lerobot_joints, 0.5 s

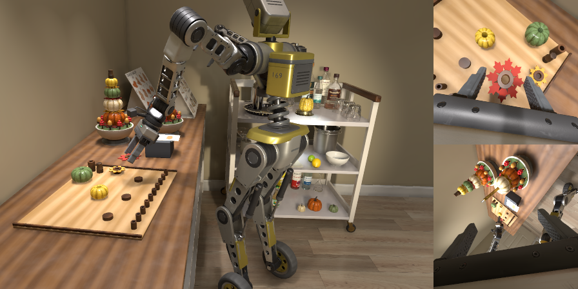R joints 86 25 -56 53 -66 96 -133, 557 -97 395, -12 75 -65, -26 -65 -71, 110. L joints 36 120 -98 125 15 -41 131, 159 592 114, 22 54 -81, 93 -38 0, 69. Torso joints 438. Base. Camera -742 1089 520, 66 -67 -34, -71 -71 4
{"right_j1.pos": 86.2, "right_j2.pos": 25.2, "right_j3.pos": -55.6, "right_j4.pos": 52.7, "right_j5.pos": -65.6, "right_j6.pos": 96.1, "right_j7.pos": -133.3, "right_grip.pos": 100, "left_j1.pos": 36.0, "left_j2.pos": 119.5, "left_j3.pos": -97.8, "left_j4.pos": 125.5, "left_j5.pos": 14.6, "left_j6.pos": -41.4, "left_j7.pos": 131.4, "left_grip.pos": 63, "t1.pos": 438.2, "forward.pos": 0.0, "left.pos": 0.0, "turn_left.pos": 0.0}

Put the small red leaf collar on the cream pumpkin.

{"right_j1.pos": 86.2, "right_j2.pos": 25.2, "right_j3.pos": -55.6, "right_j4.pos": 52.7, "right_j5.pos": -65.6, "right_j6.pos": 96.1, "right_j7.pos": -133.3, "right_grip.pos": 100, "left_j1.pos": 32.8, "left_j2.pos": 119.5, "left_j3.pos": -75.1, "left_j4.pos": 136.8, "left_j5.pos": 32.4, "left_j6.pos": -52.3, "left_j7.pos": 115.1, "left_grip.pos": 61, "t1.pos": 438.1, "forward.pos": -0.3, "left.pos": 0.0, "turn_left.pos": 0.0}
